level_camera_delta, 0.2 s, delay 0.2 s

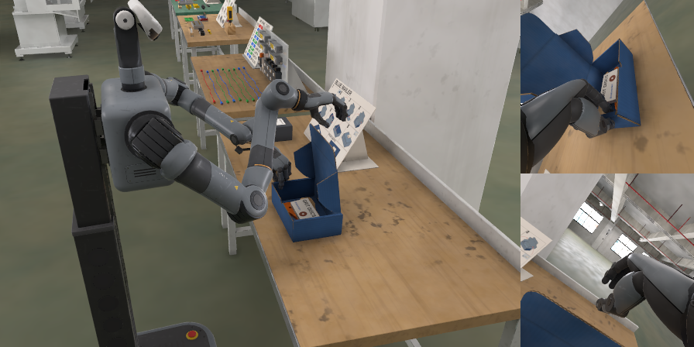R 222 553 1416, 51 85 16, 81 -53 24, 30, tips 17 23 124, 26 70 125, 6 71 125, -15 71 121. L 64 833 1503, 19 98 6, -66 9 75, 0, tips 15 -36 123, 24 -54 125, 6 -45 63, -14 -43 57. Base. Camera 907, 0 46 89, 100 1 0

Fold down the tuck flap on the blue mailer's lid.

R490505497500502500499t500500500i500499500m500500499r500500500 L500500500500500500501t506482493i499518491m500500500r500500500 B500500500
